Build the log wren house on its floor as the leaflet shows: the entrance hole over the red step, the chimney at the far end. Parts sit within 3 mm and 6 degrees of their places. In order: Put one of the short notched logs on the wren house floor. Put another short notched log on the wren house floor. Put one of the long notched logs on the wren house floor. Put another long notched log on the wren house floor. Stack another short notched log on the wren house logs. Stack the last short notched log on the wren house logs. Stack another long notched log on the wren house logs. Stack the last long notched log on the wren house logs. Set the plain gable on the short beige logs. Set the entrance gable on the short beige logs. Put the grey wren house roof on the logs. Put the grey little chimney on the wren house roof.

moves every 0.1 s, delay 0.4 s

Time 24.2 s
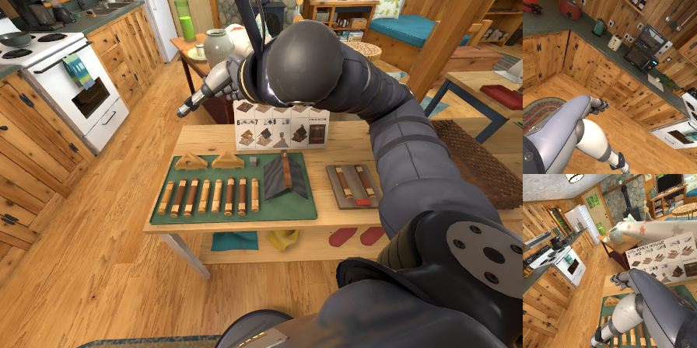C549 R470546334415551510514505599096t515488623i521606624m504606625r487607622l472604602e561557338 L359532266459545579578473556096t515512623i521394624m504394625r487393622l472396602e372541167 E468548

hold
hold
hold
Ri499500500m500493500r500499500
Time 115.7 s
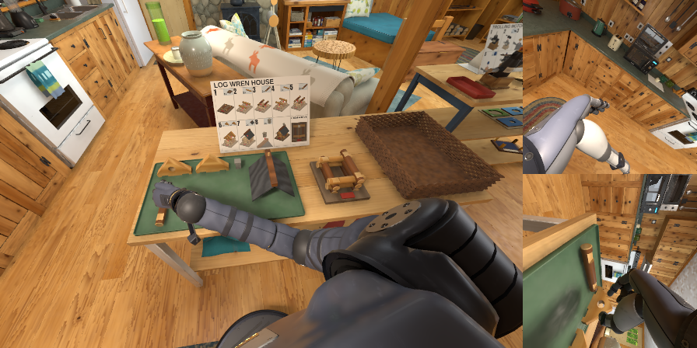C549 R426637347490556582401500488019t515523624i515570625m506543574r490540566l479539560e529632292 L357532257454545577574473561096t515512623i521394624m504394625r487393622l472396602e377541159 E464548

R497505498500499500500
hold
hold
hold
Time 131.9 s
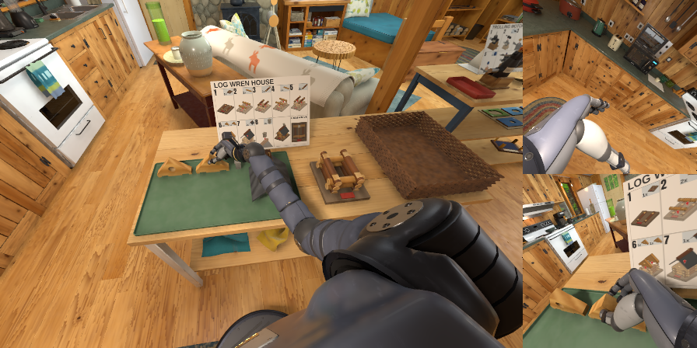C549 R451641391420559490488500599011t515527624i515563625m507543572r490540564l479539557e532629299 L357533256454545577574472561096t515512623i521394624m504394625r487393622l472396602e377542159 E464548

R505461497
R509452497m500500497r500501497l500501498
R517449497501500500500
R524451497m500500497l500501498
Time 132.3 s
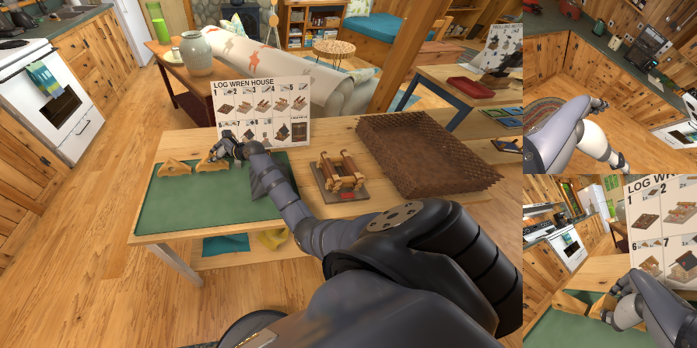C549 R451637390420559490488500599010t515528624i515563625m507543568r490540560l479539555e533629299 L357533256454545577574472561096t515512623i521394624m504394625r487393622l472396602e377542159 E464548

R532456497501499500500m500501498r499501499l500501499
R538461498502499500500
R545469498502499500500
R549476497502499500500m500501499r500502499l500501499
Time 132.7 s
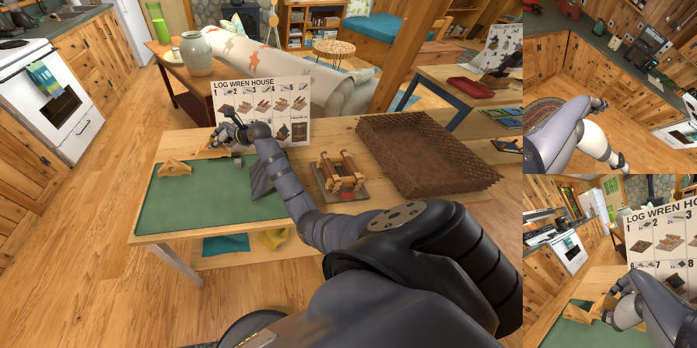C549 R457617390419558491489499599010t515528624i515563625m507544565r491541557l479540552e534627304 L357533256454545577574472561096t515512623i521394624m504394625r487393622l472396602e377542159 E464548

R552483497502499500500
R554489497502500500500
R555493497502500500500
R555497498
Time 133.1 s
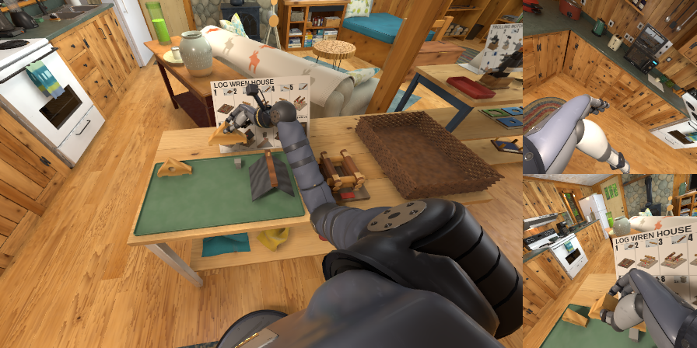C549 R475602390419558492488497599011t515528624i515563625m507545563r490541557l478541551e544624308 L357533256454545577575472561096t515512623i521394624m504394625r487393622l472396602e377542159 E464548

R555501498502499500500
R555504498502500500500
R555506497502500500500e520495496
R554508497502500500500
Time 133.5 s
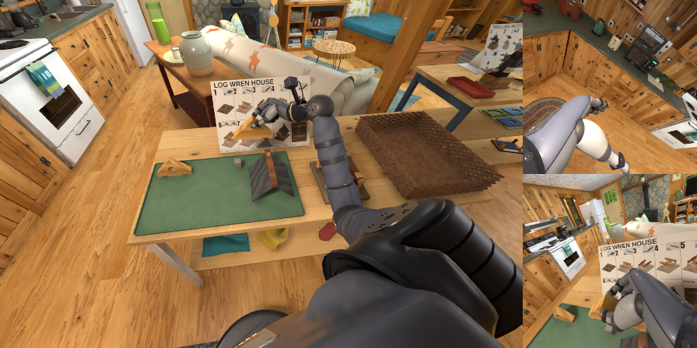C549 R498597390419558494488494599011t515528624i515563625m507545563r490543556l478542551e559623307 L357533256454545577575472561096t515512623i521394624m504394625r487393622l472396602e377542159 E464548

R553510498502500500500
R553512498502499500500
R554514497502499500500
R553515497
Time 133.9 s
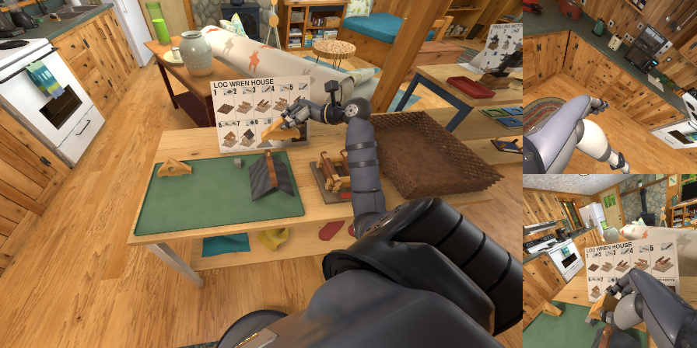C549 R522599389419558496488491599011t515528624i515563625m507545563r490543556l478542551e571622301 L357533256454545577575472561096t515512623i521394624m504394625r487393622l472396602e377542159 E464548

R552516497502500500500
R551517497502500500500
R548519497502500500500
R543519497
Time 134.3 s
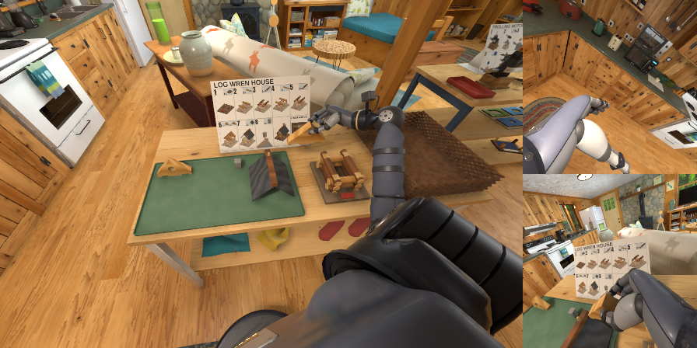C549 R546604389419558497488488599011t515528624i515563625m507545563r490543556l478542551e578622295 L357532256454545577575472561096t515512623i521394624m504394625r487393622l472396602e377542159 E464548

R532517498501500500500
R520513498
R508507497
hold
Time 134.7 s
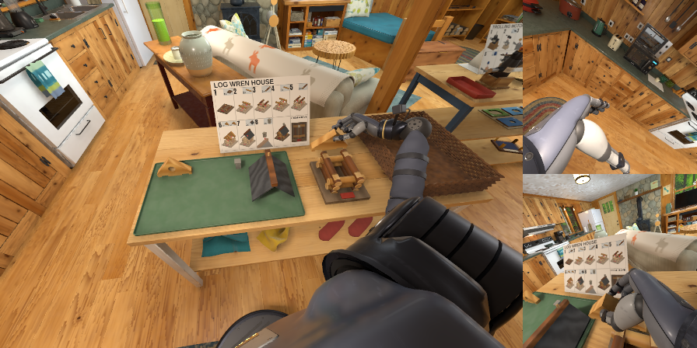C549 R568612389419558499488485598011t515528624i515563625m507545563r490543556l478542551e584620292 L357532256454545577575472561096t515512623i521394624m504394625r487393622l472396602e377542159 E464548

R498499498
hold
hold
R498501499
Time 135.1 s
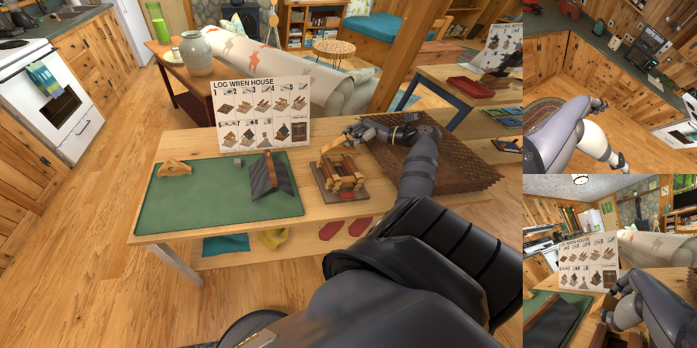C549 R576617389419558499488485598011t515528624i515563625m507545563r490543556l478542551e586618292 L357532256454545577575472561096t515512623i521394624m504394625r487393622l472396602e377542159 E464548

R498503500
R499505499
R499507498
R498507498501500500500
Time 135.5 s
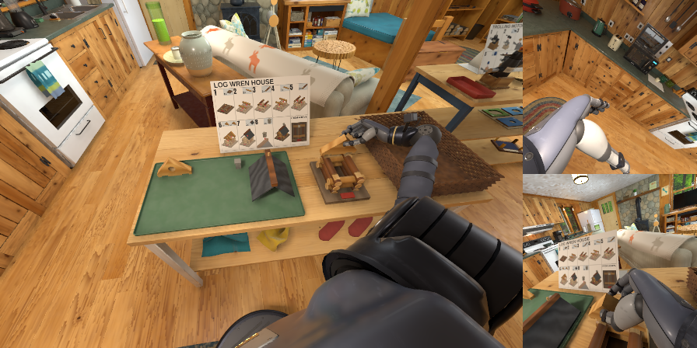C549 R576617389419558499488485598011t515528624i515563625m507545563r490543556l478542551e586618292 L357532256454545577574472561096t515512623i521394624m504394625r487393622l472396602e377542159 E464548

R498506497
R498505497
R498504497
R498502496
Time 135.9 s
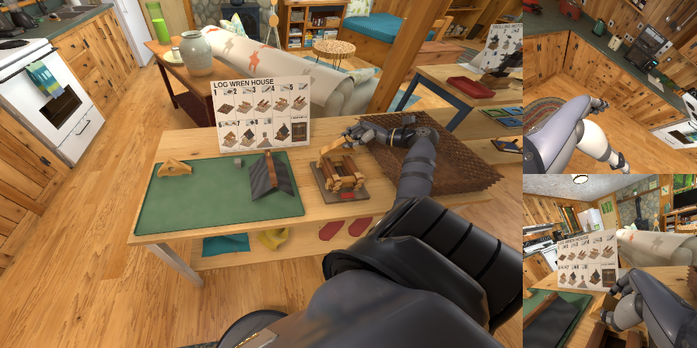C549 R576620389419558499488485598011t515528624i515563625m507545563r490543556l478542551e586618292 L357532256454545577574472561096t515512623i521394624m504394625r487393622l472396602e377542159 E464548

R499500496500500500500
R498500499496500500500
R497500503491500499500
R497501505489500498500
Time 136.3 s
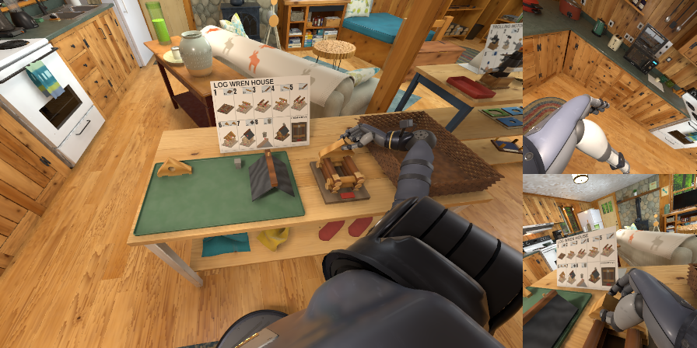C549 R576622389419558500488484598011t515528624i515563625m507545563r490543556l478542551e585619292 L357532256454545577574472561096t515512623i521394624m504394625r487393622l472396602e377542159 E464548

R497500505490500498500
R497499502494500499500
hold
R497498497
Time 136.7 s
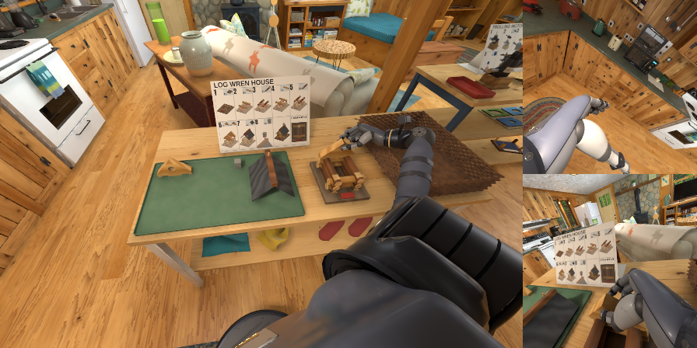C549 R576623390419559495488493599011t514528624i515563625m507545563r490543556l478542551e586618293 L357532256454545577574472561096t515512623i521394624m504394625r487393622l472396602e377542159 E464548

R497498497501499500500
hold
hold
hold
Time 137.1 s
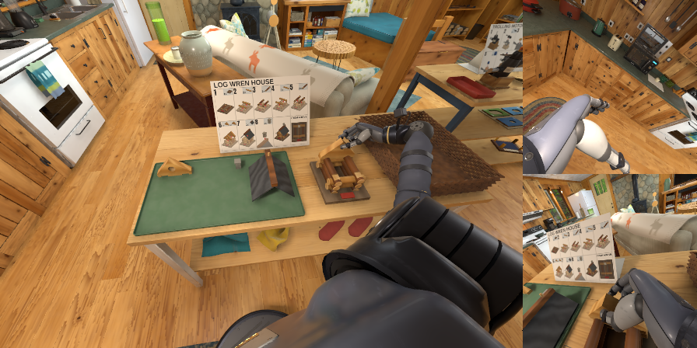C549 R576623391420559490489502599011t514528624i515563625m507545563r490543556l478542551e588614296 L357532256454545577574472561096t515512623i521394624m504394625r487393622l472396602e377542159 E464548

hold
R496497498t501511497i501490497
Rt499500500i500499500
Rt500498500i500501500
Rt500497500i500503500
Rt500497500i500504500
Rt500493500i500509500m500500502r500499502l500499501
Ri500509500m500499506r500497503l501497503
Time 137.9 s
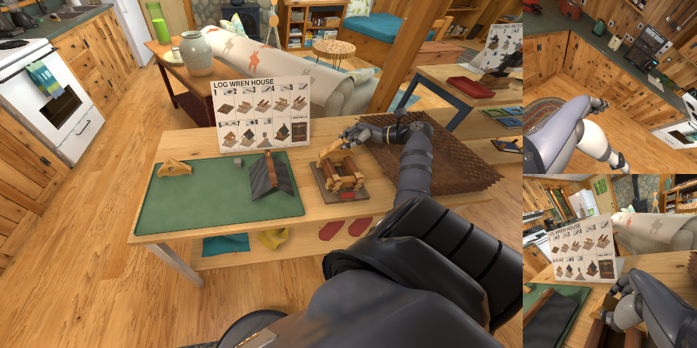C549 R576624392420559489488502599013t514527624i515564625m507545563r490543556l478542551e588614296 L357533256454545577574472561096t515512623i521394624m504394625r487393622l472396602e377542159 E464548

R496495497i500506500r500498506l500499504
R495486497t501498500m499500506r500499504l500499503
R491475497m499500505l501499506
R481466497m500499505r500500502
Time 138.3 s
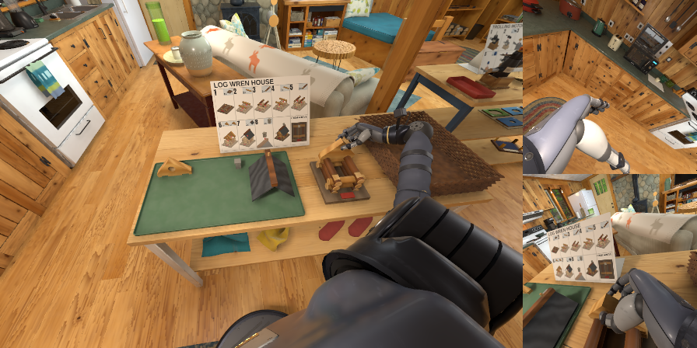C549 R576624392420559489488502599020t514523624i515569626m507545563r490543556l478542551e588614296 L357533256454545577574472561096t515512623i521394624m504394625r487393622l472396602e377542159 E464548

R469463497m500500502r500500502
R457468496m500500502r500500502
R450476496500500501500m500500501r500500502
R446485496r500500502
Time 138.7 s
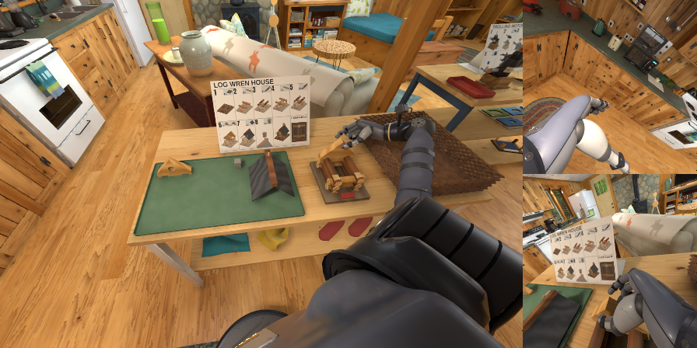C549 R575619391420559490488502599027t515518624i515575625m506544571r490540562l478539556e589614296 L357532256454545577574472561096t515512623i521394624m504394625r487393622l472396602e377542159 E464548

R445490496r500500502
R444495495
R444497495
R444500495
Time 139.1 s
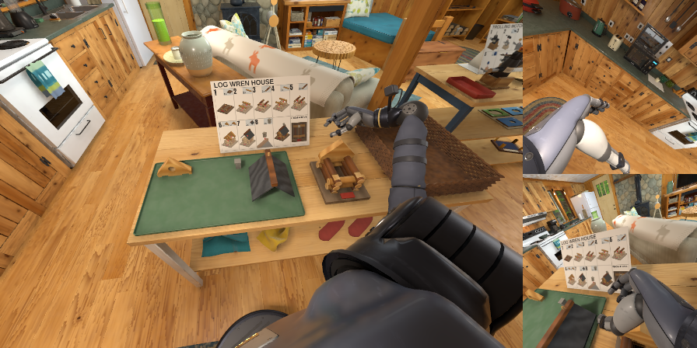C549 R559606391420560490488501599026t515518624i515575626m506544574r490540564l479539559e586615298 L357533256454545577574472561096t515512623i521394624m504394625r487393622l472396602e377542159 E464548

R444502496
R444504496
R444506496e471503515
R444507495e468504514
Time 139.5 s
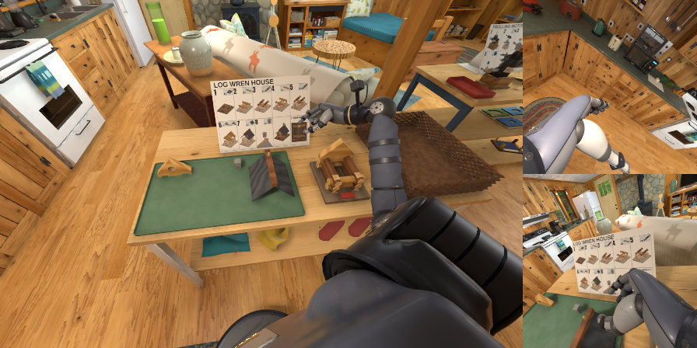C549 R535603390420559490488501599026t515518624i515575626m506544574r490540566l479539559e579619299 L357532256454545577574472561096t515512623i521394624m504394625r487393622l472396602e377542159 E464548

R444507495
R444508495
R445510495
R445511496
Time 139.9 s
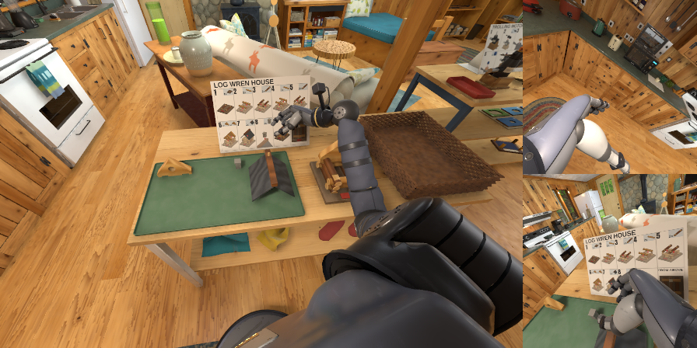C549 R511605389420559490488501599026t515518624i515575626m506544574r490540566l479539559e570622302 L357533256454545577574472561096t515512623i521394624m504394625r487393622l472396602e377542159 E464548

R445511496
R445512495501500500500
R445513495
R445513495
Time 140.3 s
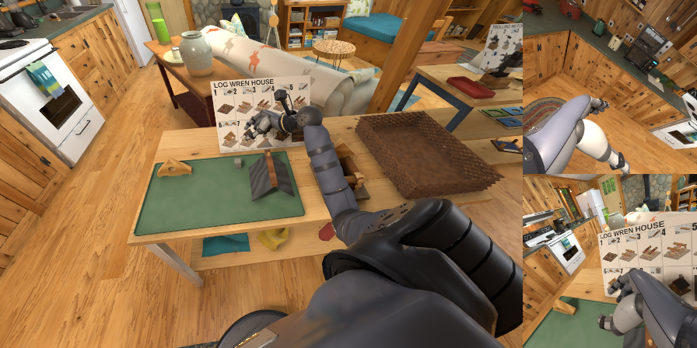C549 R487608388420559490488501599026t515518624i515575626m506544574r490540566l479539559e557625304 L357533256454545577574472561096t515512623i521394624m504394625r487393622l472396602e377542159 E464548

R445514495
R446515495
R446515495e477487514
R446516494e487481522
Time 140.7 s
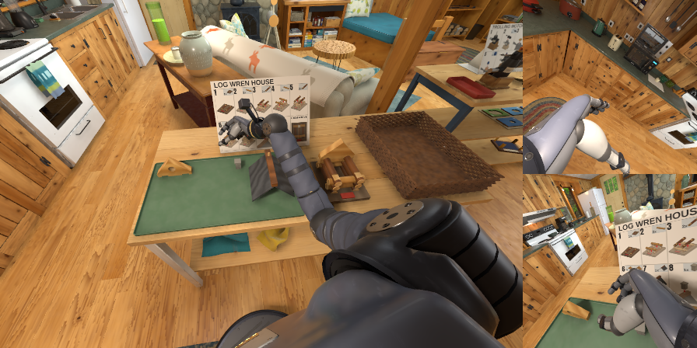C549 R464613388420559490488500599026t515518624i515575626m506544574r490540566l479539559e542626305 L357533256454545577574472561096t515512623i521394624m504394625r487393622l472396602e377542159 E464548

R448517495500500500500e490478526
R451518496e488476526
R456518496e485475524
R467516496e485479517
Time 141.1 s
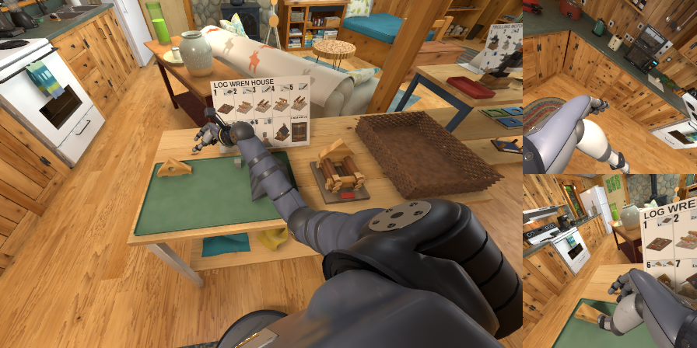C549 R440619387420559490487500599026t515518624i515575626m506544574r490540566l479539559e527624306 L357533256454545577574472561096t515512623i521394624m504394625r487393622l472396602e377542159 E464548

R478513496500500500500
R490508496
hold
hold
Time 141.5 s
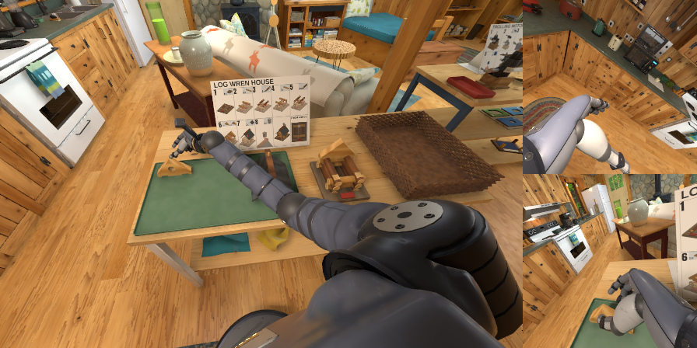C549 R418626386420559489487500599026t515518624i515575626m506544574r490540566l479539559e520617313 L357532256454545577574472561096t515512623i521394624m504394625r487393622l472396602e377542159 E464548

hold
hold
hold
R499507497
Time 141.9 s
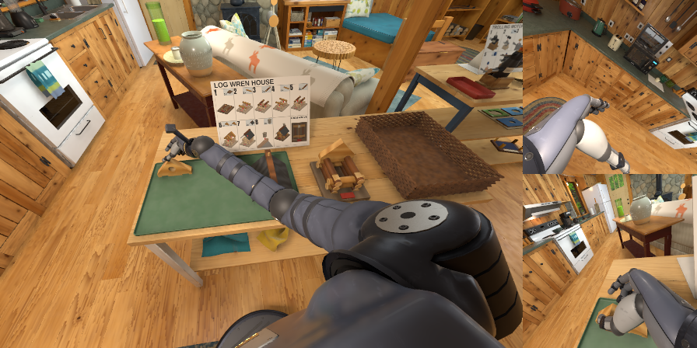C549 R412630386420559490487500599026t515518624i515575626m506544574r490540566l479539559e516615313 L357533256454545577574472561096t515512623i521394624m504394625r487393622l472396602e377542159 E464548

R499514497
R500518496
R500517495
R500515495
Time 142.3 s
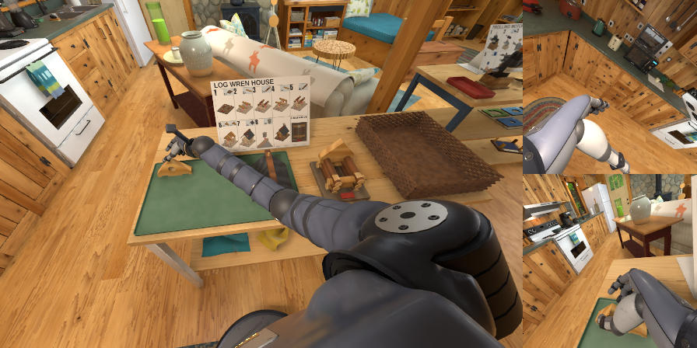C549 R413630386420558490487500599026t515518624i515575626m506544574r490540566l479539559e516615313 L357533256454545577574472561096t515512623i521394624m504394625r487393622l472396602e377542159 E464548

R499512495
R499509495
R499506495
hold
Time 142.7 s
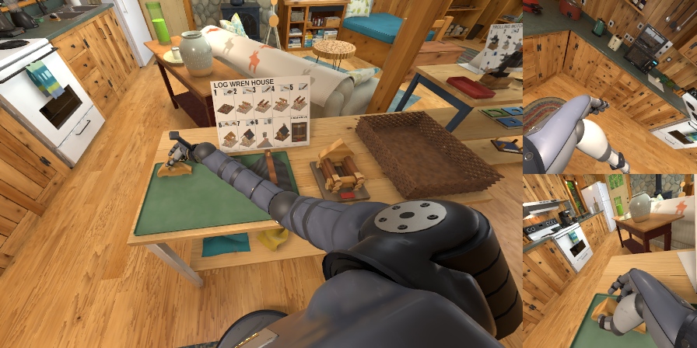C549 R413637386420558490487500599026t515518624i515575626m506544574r490540566l479539559e516616312 L357533256454545577574472561096t515512623i521394624m504394625r487393622l472396602e377542159 E464548

hold
hold
hold
hold
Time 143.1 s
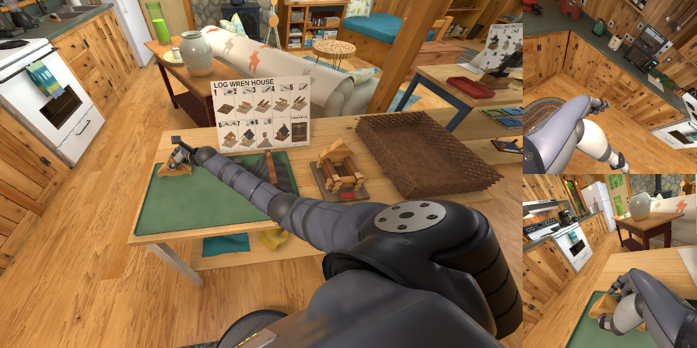C549 R413641386420559490487500599026t515518624i515575626m506544574r490540566l479539559e515616311 L357533256454545577574472561096t515512623i521394624m504394625r487393622l472396602e377542159 E464548

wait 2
R500500496t500508500i500491500
Rt500512500i500488500
Rt500512500i500488500
Rt500504500i500494500
Ri501495499
Rt501509497i502488496m500500498r500500498l500501498
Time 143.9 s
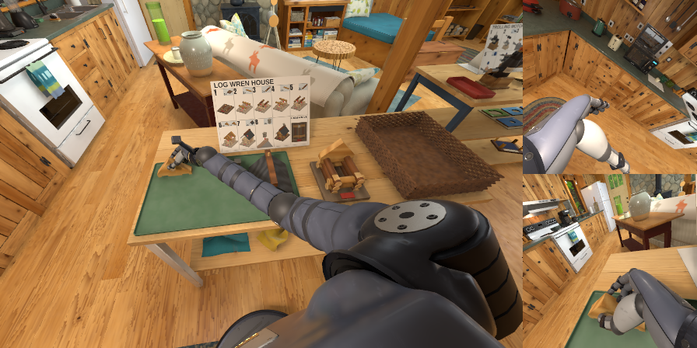C549 R413641386420559490487500599020t515522624i515571626m506544574r490540566l479539559e515616311 L357533256454545577574472561096t515512623i521394624m504394625r487393622l472396602e377542159 E464548

Rt502518494i503482493m500500497r500500497l500500497
Rt502521493i503482493m500500497r500500497l501500497
Rt502521494i503482494m500500497r500500497l501500497
R499498494i503481494m500500497r500500497
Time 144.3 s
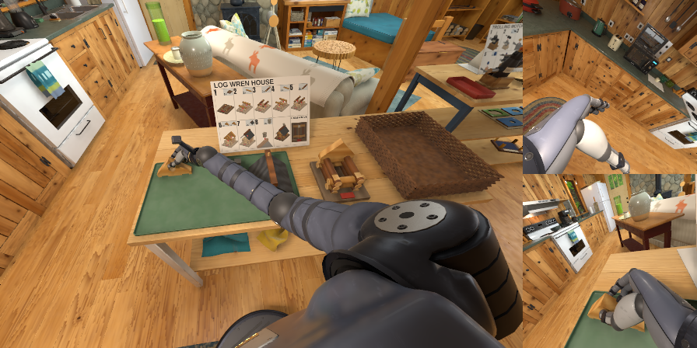C549 R413641386420559490487500599013t515526625i515564626m506544574r490540566l479539559e515616311 L357533256454545577574472561096t515512623i521394624m504394625r487393622l472396602e377542159 E464548

R503490494m500500497r500500497l500500498
R509480495499500499500i503480493m500500497r500500497l500500498
R522473494498500498500
R534471492497500497500m500500497r500501497l500501498
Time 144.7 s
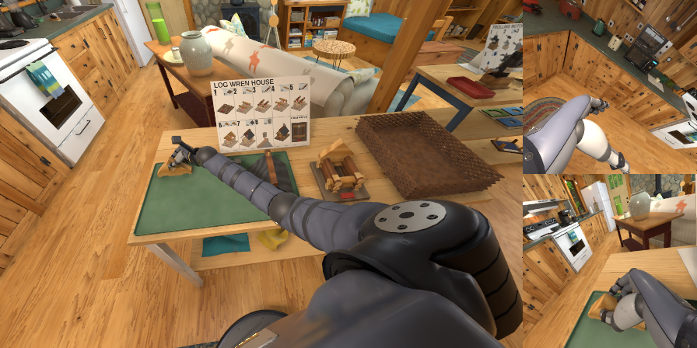C549 R413641386420559490487500599011t515528624i516563625m506544570r490540562l479539555e516616311 L357533256454545577574472561096t515512623i521394624m504394625r487393622l472396602e377542159 E464548

R542474491496499497500
R546477491496499498500m500500497e544496515
R548480490496499498500m500501498r499501499l500501499
R549482490497499498500
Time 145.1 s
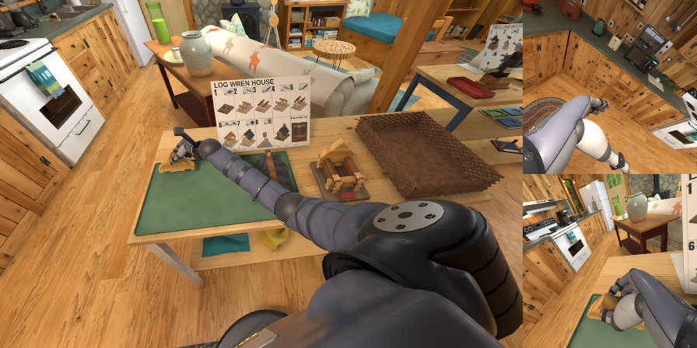C549 R420632386420560489488502599011t515528624i516563626m507544567r491540559l479539553e520617312 L357533256454545577574472561096t515512623i521394624m504394625r487393622l472396602e377542159 E464548

R550483490497499498500
R551485490t503520494m500500499r500502499l500501499
R551487490498499498500
R551488491
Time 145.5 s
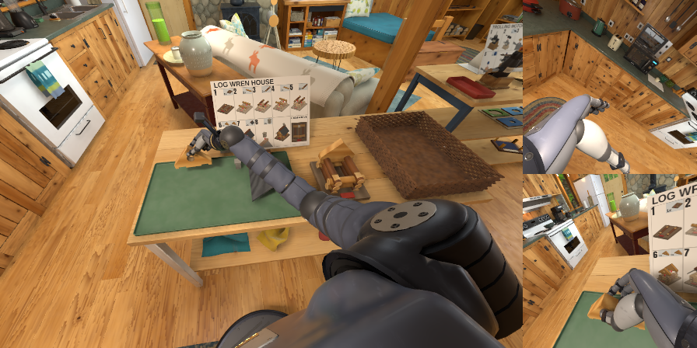C549 R440622382422561486489508599011t515528624i516563626m507545563r490541557l479541551e537619314 L357533256454545577575472561096t515512623i521394624m504394625r487393622l472396602e377542159 E464548

R551488491499499499500
R552489491499499499500
R552490490
R552491490
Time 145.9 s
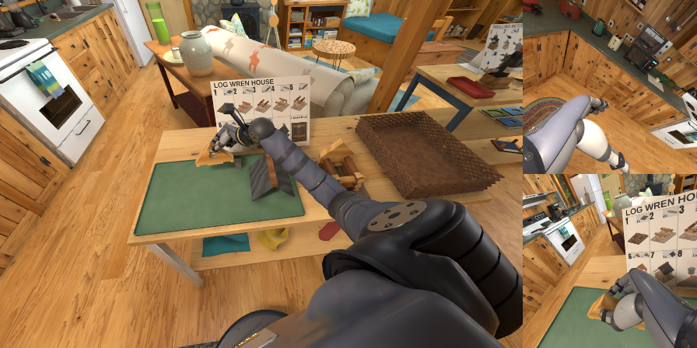C549 R462616379423562484489511599011t515528624i516563626m507545562r490543556l478542551e556618314 L357533256454545577575472561096t515512623i521394624m504394625r487393622l472396602e377542159 E464548

R552492491501499500500
R553492491
R553493490502499500500
R553493490
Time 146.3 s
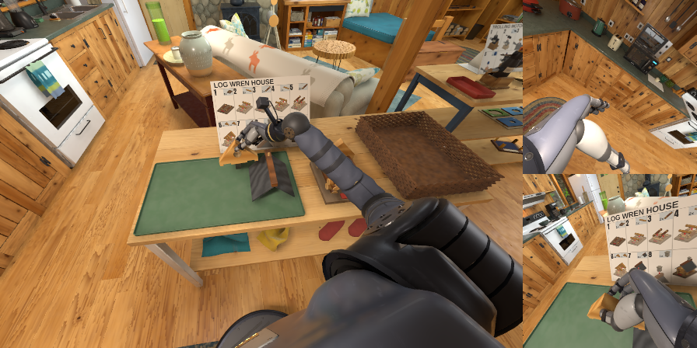C549 R484611376424563484489512599011t515528624i516563626m507545562r490543556l478542550e576613309 L357533256454545577575472561096t515512623i521394624m504394625r487393622l472396602e377542159 E464548

R553495491502500500500
R553496491503500501500
R554497490503500502500
R554497490503500502500
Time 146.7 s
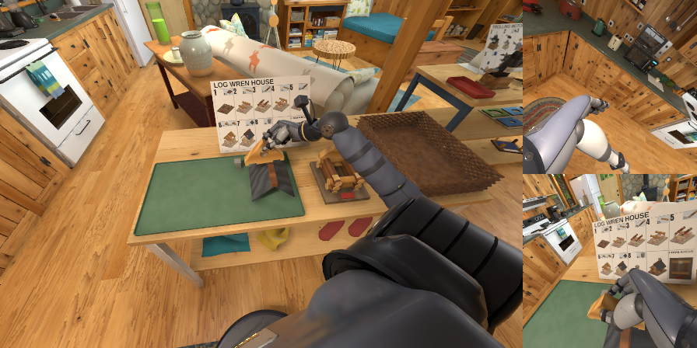C549 R507608373424563484488510599011t515528624i516563626m507545562r490543556l478542550e594608298 L357533256454545577575472561096t515512623i521394624m504394625r487393622l472396602e377542159 E464548

R554498490504499502500t504520494
R554500490505499502500
R554502490505500502500
R554504490505500502500
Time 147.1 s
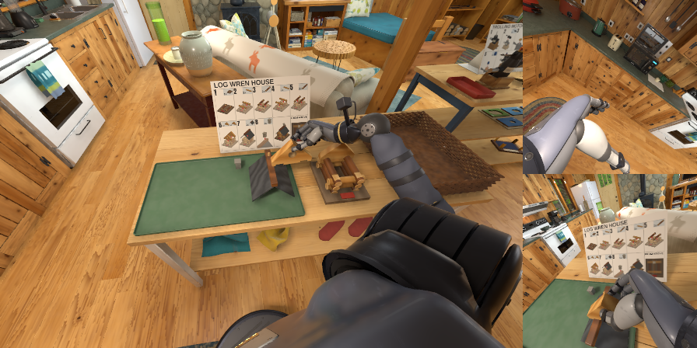C549 R530606369423563487488505599011t515528624i516563626m507545562r490543556l478542550e601609283 L357533256454545577575472561096t515512623i521394624m504394625r487393622l472396602e377542159 E464548

R554507490506500503500
R553510490507500503500
R548515491507500503500
R541519492506499503500
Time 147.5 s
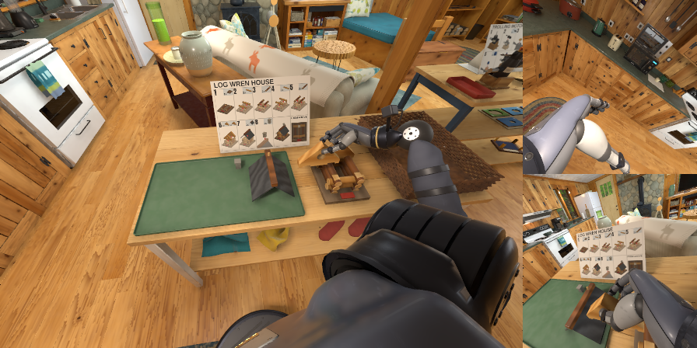C549 R553606366422562491487498599011t517528624i516563626m507545562r490543556l478542550e602612271 L357533256454545577575472561096t515512623i521394624m504394625r487393622l472396602e377542159 E464548

R527521494504500502500
R513518496503500501500
R504511497
hold
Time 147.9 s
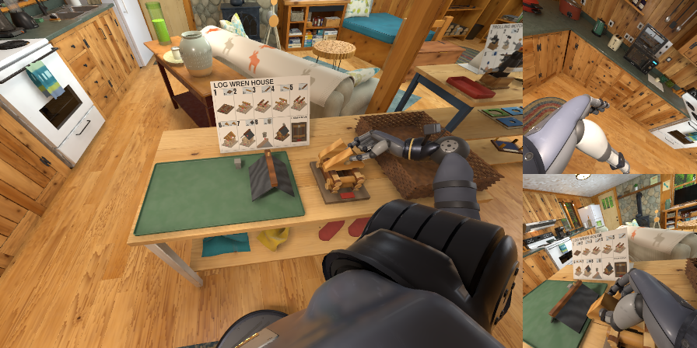C549 R574611363419559497488488599011t517528624i516563626m507545562r490543556l478542550e600615264 L357533256454545577575472561096t515512623i521394624m504394625r487393622l472396602e377542159 E464548

hold
R499500498
R499501498
R500506498502500500500
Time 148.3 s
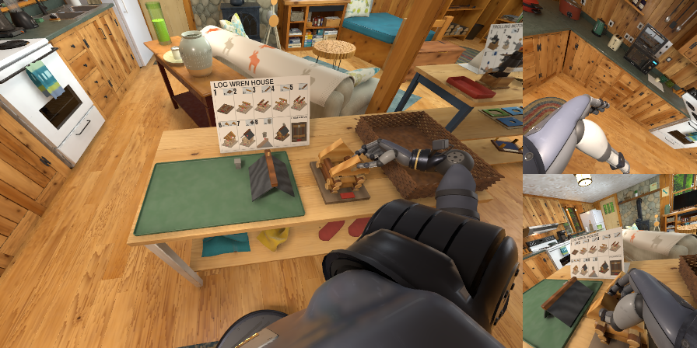C549 R580617362419558499488484598011t517528624i516563626m507545562r490543556l478542550e597617262 L357533256454545577574472561096t515512623i521394624m504394625r487393622l472396602e377542159 E464548

R501511498503500499500
R500511497503500499500
R499508497502500500500
R499505497
R499503498
